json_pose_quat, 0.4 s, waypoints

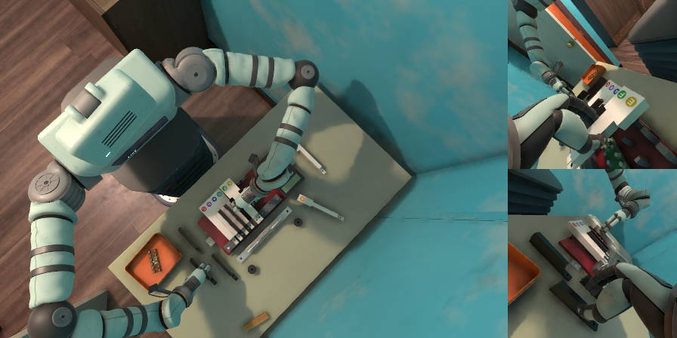R 499 -172 52, 0 6 -100, 2 100 5, 24, tips 12 21 104, 20 58 105, 6 57 105. L 433 83 82, 0 -11 -99, 0 99 -11, 21, tips 12 -23 104, 20 -56 105, 6 -57 105. Base. Camera 477 69 1208, -8 10 -99, 71 71 1
{"right": {"position": [0.499, -0.172, 0.052], "rotation": [0.002, -0.010, -1.000, -0.028], "gripper": 0.024, "thumb": [0.012, 0.021, 0.104], "index": [0.020, 0.058, 0.105], "middle": [0.006, 0.057, 0.105]}, "left": {"position": [0.433, 0.083, 0.082], "rotation": [0.002, -0.001, -0.999, 0.053], "gripper": 0.021, "thumb": [0.012, -0.023, 0.104], "index": [0.020, -0.056, 0.105], "middle": [0.006, -0.057, 0.105]}, "base": [0.000, 0.000, 0.000]}

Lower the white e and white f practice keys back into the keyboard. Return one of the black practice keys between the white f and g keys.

{"right": {"position": [0.499, -0.172, 0.037], "rotation": [0.000, 0.003, -1.000, -0.024], "gripper": 0.017, "thumb": [0.013, 0.027, 0.104], "index": [0.020, 0.054, 0.105], "middle": [0.005, 0.054, 0.105]}, "left": {"position": [0.432, 0.084, 0.077], "rotation": [-0.016, 0.006, -0.999, 0.051], "gripper": 0.006, "thumb": [0.015, -0.037, 0.100], "index": [0.019, -0.050, 0.103], "middle": [0.005, -0.051, 0.103]}}
